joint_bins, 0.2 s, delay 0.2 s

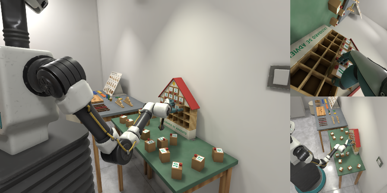R joints 24 12 92 15 -30 -88, 679 -343 186, 80 -57 -17, 58 82 -2, 40, tips 15 19 124, 23 74 125, 6 74 125, -10 42 56, -22 41 51. Torso joints 284. Base. Camera -264 -606 506, 86 45 -24, 46 -89 -2

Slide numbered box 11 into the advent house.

128 128 128 130 129 125 67 128 128 128 128 128 128 128 128 128 128 128 128 128 128 128 128 128 128 128
